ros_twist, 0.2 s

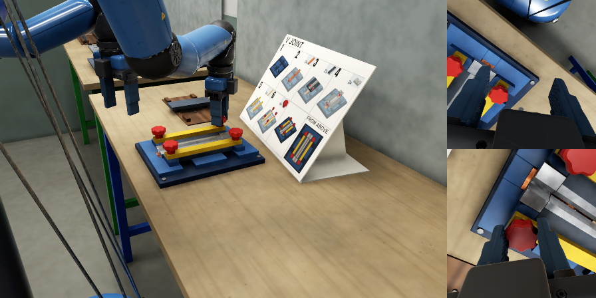R 484 44 924, -1 0 -100, -84 -54 0, 36. L 221 74 1008, 0 0 -100, -32 95 0, 70. Base. Camera -58 -713 1303, 53 72 -45, 81 -59 1

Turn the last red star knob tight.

right_twist: {linear: {x: 0.001, y: 0.000, z: -0.002}, angular: {x: 0.00, y: 0.00, z: 0.00}}
right_gripper: {position: 0.000}
left_twist: {linear: {x: 0.000, y: 0.000, z: 0.000}, angular: {x: 0.00, y: 0.00, z: 0.00}}
left_gripper: {position: 0.070}
cmd_vel: {linear: {x: 0.000, y: 0.000}, angular: {z: 0.00}}
